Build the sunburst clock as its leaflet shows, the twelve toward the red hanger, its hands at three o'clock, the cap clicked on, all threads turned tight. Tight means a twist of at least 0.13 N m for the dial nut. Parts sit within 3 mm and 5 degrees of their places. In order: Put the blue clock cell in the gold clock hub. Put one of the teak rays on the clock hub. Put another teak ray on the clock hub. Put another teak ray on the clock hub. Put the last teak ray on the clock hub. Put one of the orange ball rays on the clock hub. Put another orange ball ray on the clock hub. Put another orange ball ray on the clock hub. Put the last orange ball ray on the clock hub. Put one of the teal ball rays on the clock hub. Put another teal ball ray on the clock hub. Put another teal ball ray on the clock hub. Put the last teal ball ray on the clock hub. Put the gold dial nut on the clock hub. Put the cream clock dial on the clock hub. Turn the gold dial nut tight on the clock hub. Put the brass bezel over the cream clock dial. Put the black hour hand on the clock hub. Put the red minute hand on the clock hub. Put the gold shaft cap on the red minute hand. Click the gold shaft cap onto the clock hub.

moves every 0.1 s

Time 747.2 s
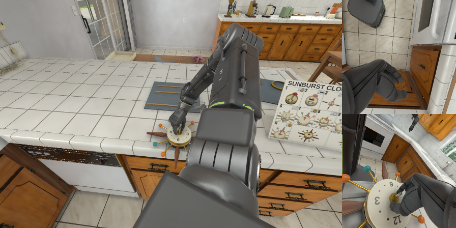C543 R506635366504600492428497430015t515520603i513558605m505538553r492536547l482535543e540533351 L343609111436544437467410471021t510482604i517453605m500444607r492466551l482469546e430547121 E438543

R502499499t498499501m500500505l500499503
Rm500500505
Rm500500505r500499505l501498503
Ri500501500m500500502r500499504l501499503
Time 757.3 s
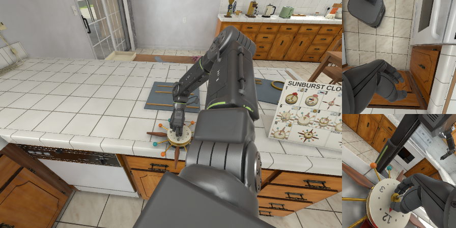C543 R507635366500600501484501401022t513522605i520556605m506556605r492534556l482533550e537535352 L343609111436544437467410471021t510482604i517453605m500444607r492466551l482469546e430547121 E438543

Rt500506500i500495500m500495500
Rt500506500i500494500m500500499
Rt500507498i500498499m500497499
Rt501514495i499495498m499494497r500500498l500500498
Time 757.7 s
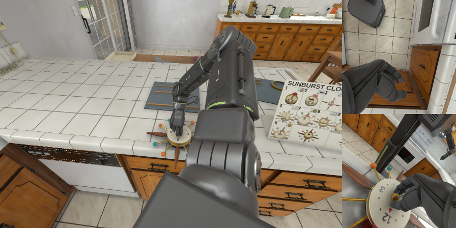C543 R507635366500600501484501401018t513524605i520554606m506555605r492534556l482533550e537535352 L343609111436544437467410471021t510482604i517453605m500444607r492466551l482469546e430547121 E438543

Rt502520493i499492497m499491497l501500498
Rt501517494i499492497r500500497
Rl501501498
Rr500500498
Rr500500498l500500498
hold
Rr500500498l500500498
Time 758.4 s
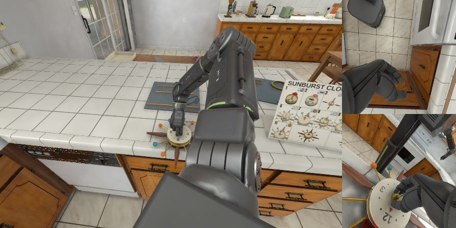C543 R507635366500600501484501401016t513526605i520553605m505555605r492534551l482533546e537535352 L343609111436544437467410471021t510482604i517453605m500444607r492466551l482469546e430547121 E438543

hold
Ri498493498r500500498l500500498
R501500499500505500500
R501500499500510500500r500501498l500501498
R500500500500514500500t501517494l500501499
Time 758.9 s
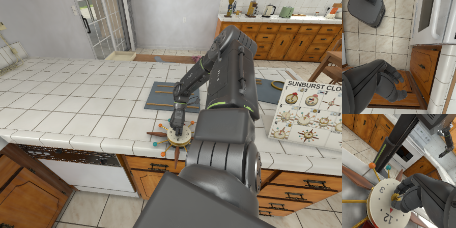C543 R507636365500600501478501403016t512526605i520553605m505555605r492534549l482534543e537535352 L343609111436544437467410471021t510482604i517453605m500444607r492466551l482469546e430547121 E438543

R500500500500515500500t502518494i499492498m500491497
R500500500500516500500r499501499l500501499
R500500500500516500500m500490496
R500500500500516500500
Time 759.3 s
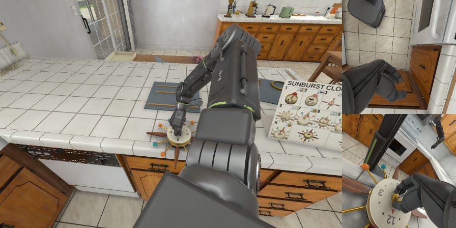C543 R507636366500600501461501408015t510526604i521552605m505555605r491535547l482535543e539534351 L343609111436544437467410471021t510482604i517453605m500444607r492466551l482469546e430547121 E438543

R500500500500516500500t505518493r500501499
R500500500500516500500
R500500500500515500500
R500500500500511500500t508518494
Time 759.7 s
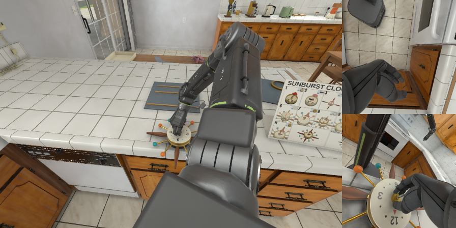C543 R507636365501600501446501416015t509526604i521552605m505555605r492536547l482535542e540533350 L342609111436544437467410471021t510482604i517453605m500444607r492466551l482469546e430547121 E438543

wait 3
Rt510519494i497493497
hold
hold
R500500501500504500500t511519493
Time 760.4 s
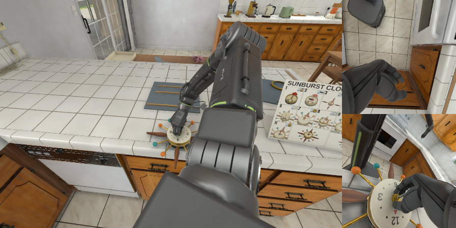C543 R507636365501600501443501418015t509526604i520552605m505555605r492536547l482535542e541532350 L343609111436544437467410471021t510482604i517453605m500444607r492466551l482469546e430547121 E438543

R500500501500507500500
R500500501500510500500
R500500501501510500500
R500500500500508500500
